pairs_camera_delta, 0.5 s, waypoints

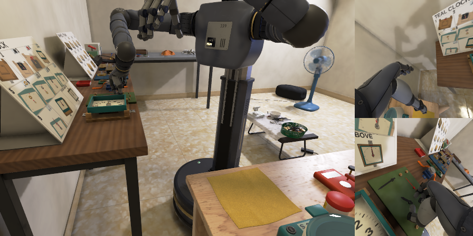R -268 -101 916, -2 92 40, -58 -34 75, 10, tips 17 29 107, 18 65 108, 6 43 74, -10 40 66, -21 39 60. L -35 -200 486, -2 92 40, 69 -28 67, 96, tips 15 12 123, 21 -106 124, 4 -106 125, -13 -107 122, -28 -104 102. Base. Camera 1166, 2 -92 -40

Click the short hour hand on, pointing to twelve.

R: position x=-2 y=+17 z=+10 grip=+1 index index_x=+1 index_y=+0 index_z=+0 middle middle_x=+0 middle_y=+0 middle_z=+0 ring ring_x=+0 ring_y=+0 ring_z=+0 little little_x=+0 little_y=+0 little_z=+0 | L: position x=+0 y=+0 z=+0 | base forward=+0 left=+0 turn_left=+0.0
